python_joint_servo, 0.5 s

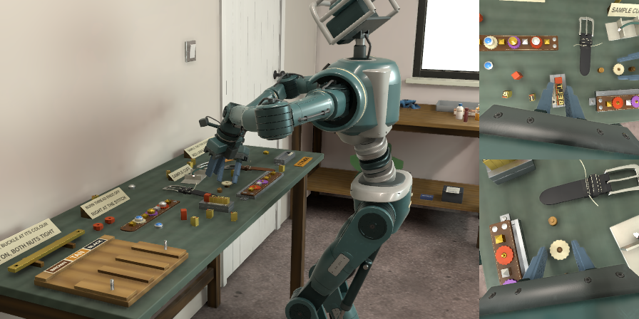R joints 83 14 -106 86 -87 47 -19, 452 70 29, 1 43 -90, 100 -4 -1, 48. L joints 90 82 -101 133 -114 63 43, 399 289 124, 42 -11 -90, -25 -97 0, 23. Torso joints 402. Base. Camera -356 1813 632, 39 -88 -27, -92 -40 0
right.servo_j([1.445, 0.252, -1.854, 1.504, -1.522, 0.824, -0.327])
right.gripper.move(0.048)
left.servo_j([1.576, 1.431, -1.755, 2.329, -1.995, 1.096, 0.748])
left.gripper.move(0.023)
torso.move(0.402)
base.move(0.000, 0.000, 0.000)

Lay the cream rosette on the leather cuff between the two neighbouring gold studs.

right.servo_j([1.434, 0.241, -1.857, 1.490, -1.527, 0.818, -0.331])
right.gripper.move(0.037)
